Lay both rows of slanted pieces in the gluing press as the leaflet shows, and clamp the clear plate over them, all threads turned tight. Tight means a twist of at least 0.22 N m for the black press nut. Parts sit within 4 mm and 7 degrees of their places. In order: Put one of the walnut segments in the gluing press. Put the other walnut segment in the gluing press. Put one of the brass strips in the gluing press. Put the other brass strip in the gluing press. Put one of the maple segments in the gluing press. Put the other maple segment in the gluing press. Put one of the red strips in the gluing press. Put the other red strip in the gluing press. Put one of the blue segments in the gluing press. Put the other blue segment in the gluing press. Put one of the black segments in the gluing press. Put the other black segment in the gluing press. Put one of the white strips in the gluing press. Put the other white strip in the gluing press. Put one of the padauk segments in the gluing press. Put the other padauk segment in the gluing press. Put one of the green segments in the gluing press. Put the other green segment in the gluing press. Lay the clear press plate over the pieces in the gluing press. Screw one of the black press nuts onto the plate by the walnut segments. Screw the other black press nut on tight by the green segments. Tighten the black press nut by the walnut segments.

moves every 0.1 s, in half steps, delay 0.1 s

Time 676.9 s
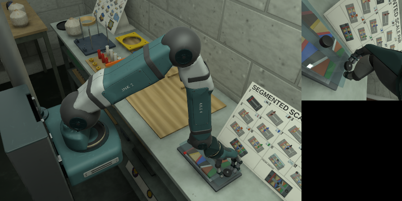C541 R568722397515595472590499544039t514520624i523574626m506574625e515586394

R499502501t501500500
hold
hold
hold
hold
Rt500511500i500488500m500489500
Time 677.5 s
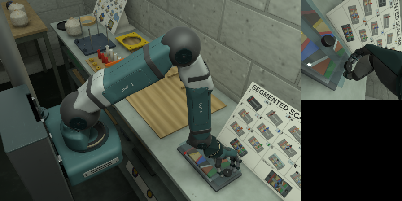C541 R568722397515594471589500546039t515520624i524573626m506574625e515586395

hold
Rt500511500i500488499m500488500
R499504499t500501500i500497499m500500499
Rt502516495i499491497m500494497
R499504499503504503500t503531488i497484494m499487493
R500502497513518506500t505541482i497478492m499481492
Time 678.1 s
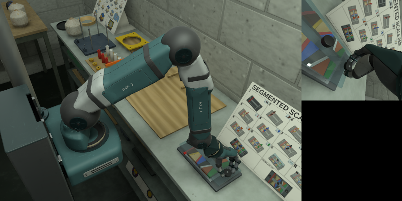C541 R568722397516594471589500546027t515524625i524567626m507566625e515585395

R501502496523532510500
R503500494528538511500t504536485i497480493m499482492
R503500494529540510500t506537484m499481492
R502502491529542507500t508539482i496480492m499480491
R501502490529542504500t511539482i496481493
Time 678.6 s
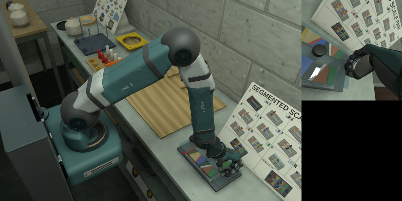C541 R568722398503599487598500521023t510527624i525563625m507566625e515585393

R498502490528542501500t513539482
R498502490528542498500
R498502487530542497500t517538483m496477491
R498502485531544495500t520537483m496476490
R495502485532544494500
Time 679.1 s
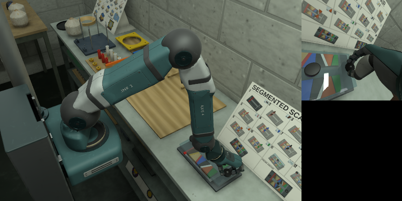C541 R568722398503599513599499484021t503529622i525562625m510569625e515585391

R495504485531540493500t523537483
R496504486519528493500
Rt525536484i495482492m494474489
R498502487503506500500
Rt526535483
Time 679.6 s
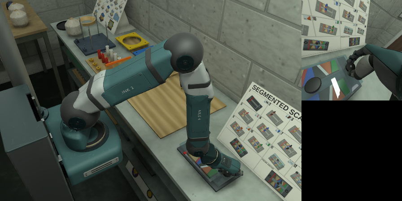C541 R568722398513595530592499460021t505530622i525562626m511569625e516587390

hold
R498502490
R499500499500500500500
hold
hold
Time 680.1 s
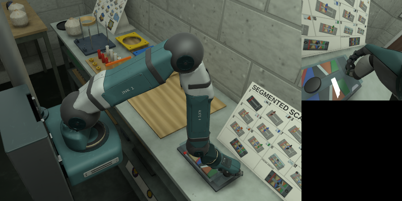C541 R568722398513595529592499461023t511528623i524563626m511569625e516587390

hold
R500500492503506500500t515533486i497484493m495476489
R498502487504508501500t508514497i498493498m497490497
Rt500499500i500501500m500501500
R498500490499500501500t501497500i500503500m501503500
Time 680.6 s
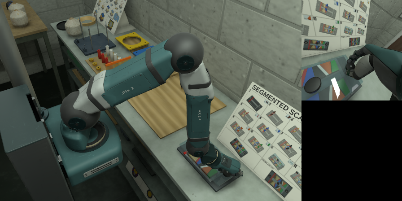C541 R568722398513595530592499460024t510527623i525563625m509569625e516587390

R501500493475472507500t501496500i500505500m501504500
R503498497454440513500t503492500i500510499m499507500
R502498504444424509500t504493501i499509499m498505500
R500498508443422500500t504496501i498507499m497500500
R499500510443420492500t502500501i499501500
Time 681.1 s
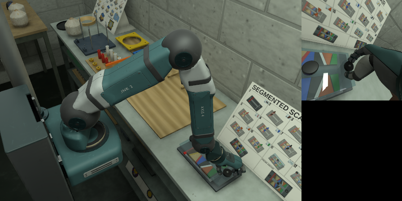C541 R567722397501600504600499496040t512520624i525573625m509577625e515585391

R496502510447426487500m498497500
R495502506467454489500t501501500i500498501
R497500503488484495500
Ri500498500
R500502500
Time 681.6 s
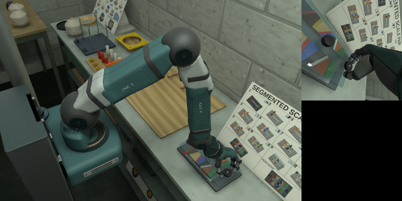C541 R567722397515594471589500545039t515520624i523575626m507574625e515585394

hold
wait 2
Rt500512500i500488500m500488500
R499502499499498501500
Rt500512500i500488500m500489500
Rt501509497i500496498m500497498
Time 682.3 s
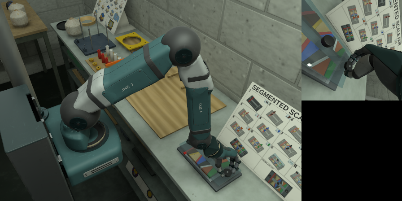C541 R567722397515594471589500546027t515526625i524568626m507567626e515585395

R499504499t502524491i498490496m499491495
R499504499503504503500t504537483i497483493m499484491
R500502497513518506500t505537483i498481493m499483491
R503500494523532510500t506539482i498479492m499481491
R503500494528538511500i498479493
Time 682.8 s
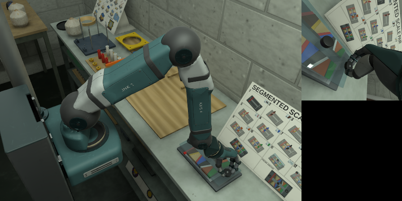C541 R567722397512596474591500541023t513528624i523567625m506566625e515585394

R503500494527540508500m499481492
R502498491527540506500t511538482
R502500491527542503500
R500500492528542501500t515538482
R500500492528542498500
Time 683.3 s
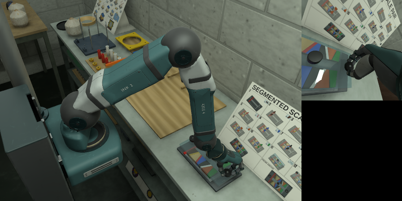C541 R568722397500600498600500506021t506529623i526564625m506566624e515585392

R498500490528542498500t520538482m499479491
R498500490528542496500
R497502489531542493500t525537483m499477491
R495502490529540491500t526536483i494481492
R498502493519526493500
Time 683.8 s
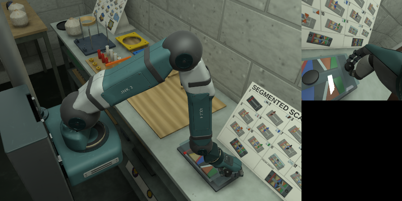C541 R567722397508597524595500469018t501533621i527564625m505567625e516586390

Rt529533484i493479491m499478490
Rt517531487i496481493m499482492
R500502503
hold
Rt517529488
